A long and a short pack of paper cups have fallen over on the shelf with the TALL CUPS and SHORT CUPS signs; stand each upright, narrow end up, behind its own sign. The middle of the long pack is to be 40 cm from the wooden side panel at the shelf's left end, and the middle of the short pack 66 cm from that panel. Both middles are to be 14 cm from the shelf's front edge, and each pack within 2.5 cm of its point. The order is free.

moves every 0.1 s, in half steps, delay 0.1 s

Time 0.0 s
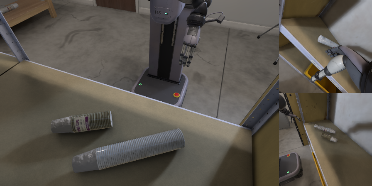C547 R548601386500600500460500408080t513490603i518589604m503590605r489590602e486534425

hold
R500504500
R500516500e500516500
R500534500e500534500
R501550501e500550500
R501564501e501560499
R501564501e501560499
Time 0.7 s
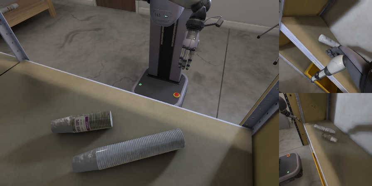C547 R547606386500600500460500408080t513490603i518589604m503590605r489590602e486538425

R500562500e501560499
R500556500e500556500
R500554500e500556500
R500552500e500554500
R500548500e499552501
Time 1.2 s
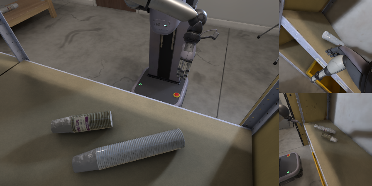C547 R548619386500600500460500408080t513490603i518589604m503590605r489590602e487551425

R500538500e497548503
R501522501
hold
hold
hold
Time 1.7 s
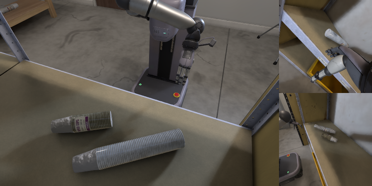C547 R548626386500600500460500408080t513490603i518589604m503590605r489590602e486559425

R483502480497494503500
R466500454493488505500
R443496422488482508500
R431496403485476511500
R422494392484472512500
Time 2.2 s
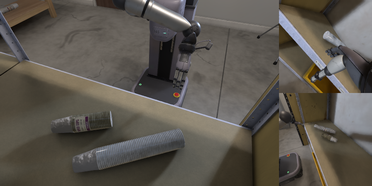C547 R540626375497600495469494405080t513490603i518589604m503590605r489590602e481559426

R417494388482470514500
R416494387482470514500
R416494387481472512500
R417496386481472512500e462530501
R417494386481472512500e466534499
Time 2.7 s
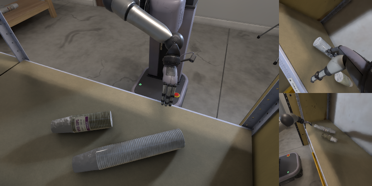C547 R524625354490598483488482402080t513490603i518589604m503590605r489590602e474561427

R414496386482470514500
R416494387482470514500
R416494387481472512500
R420494391481472512500
R433496407484476509500
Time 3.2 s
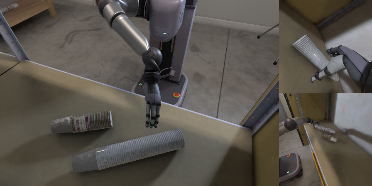C547 R507624330486594469511470405080t513490603i518589604m503590605r489590602e469568426

R451496429488482508500
R471496458490490505500
hold
R497496495497498500500
hold
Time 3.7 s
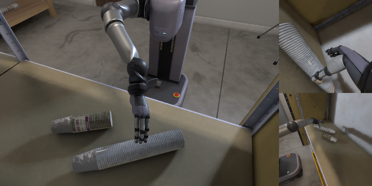C547 R498623318486591461522464409080t513490603i518589604m503590605r489590602e470574424

hold
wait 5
R503498503
hold
hold
hold
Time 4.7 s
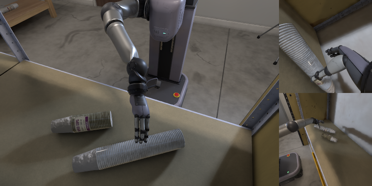C547 R498623318486591461522464409080t513490603i518589604m503590605r489590602e470574424

R498520490
R495544479500498500500
R491570468
R491582462
R491574468
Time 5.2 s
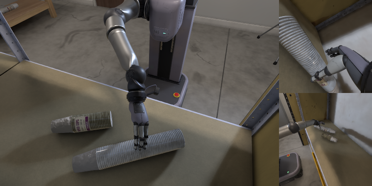C547 R497633314487591461522464409080t513490603i518589604m503590605r489590602e474582421

R493558475
R496534486
hold
hold
hold
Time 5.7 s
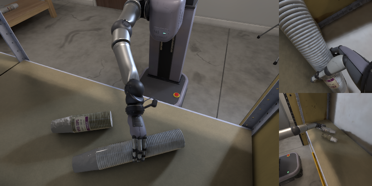C547 R496640310487591461522464409080t513490603i518589604m503590605r489590602e479590419

hold
Rt500504501i500496501m500496500r500496500
Ri500495501m500495500r500495500
Rt500504501i500494501m500495500r500495500
Rt500507500i500494500m500495500r500495500
Rt500506500i500495500m500495500r500495500
Rt500505500i500495500m500495500r500495500
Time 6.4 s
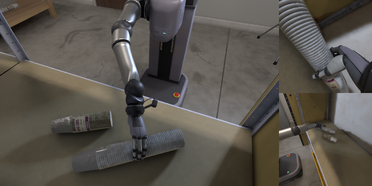C547 R496641310487591461522464409073t513497605i518581605m503583605r490583602e479590419

Rt500505500i500502500m500495500r500495500
Rt500501500m500495500r500495500
Rm500499500r500499500
Rt500512501i500492501m500497500r500498500
Rt501524500i500485501m500495500r500497500
Rt501533497i500481500m500492500r500496500
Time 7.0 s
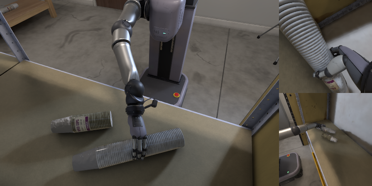C547 R496641310487591461523464409064t513501605i518578606m503579605r489579602e479590419

R500496500t501531497m500491500r500495500
R501482501497498503500r500494500
R502466504496496507500m500490499
R503446508491494516500m500491499
R504436514486492522500e470448513
R507430519482490527500
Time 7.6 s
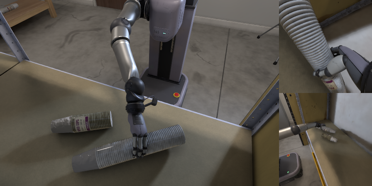C547 R496637310484590458526463411063t514502605i518577606m503578605r489578602e478587419

R508430524479488529500
R510434528478486534500
R510440533476486535500t498530496
R511444536475484537500
R512446538475484537500
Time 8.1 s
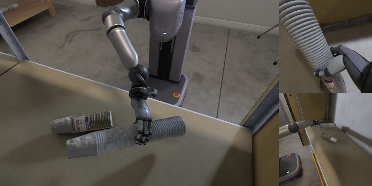C547 R497623315470578445541458419063t514502605i518577606m503578605r489578602e470577423

R512450540477484538500
R515454543475484540500e464482522
R514458545475484540500
R514460545474484538500
R511464545475486537500
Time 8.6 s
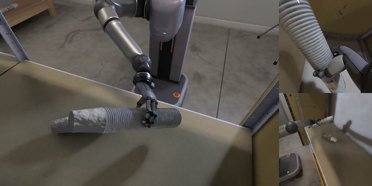C547 R499613322459556429561459432063t514502604i518577606m503578605r489578602e462572428

R511468545475486537500
R511472545475486537500
R511474542475484537500
R509478541475484537500
R506482538474484538500e477500517
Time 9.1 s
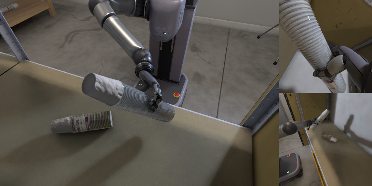C547 R501605332456528415579468448063t514502604i518577606m503578605r489578602e456568433

R506488535474486538500t498530497r501494501
R505494534475486540500
R503504530477486538500
R501512525477484538500
R500522518475484537500t498530497r501495500
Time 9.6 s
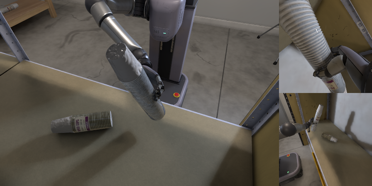C547 R502603338461500408591484462063t513502605i518577606m503578605r490578602e452569436

R498528514475484537500
R496526510479488532500
R496520504484490524500e493520499
R497512503489494515500
hold
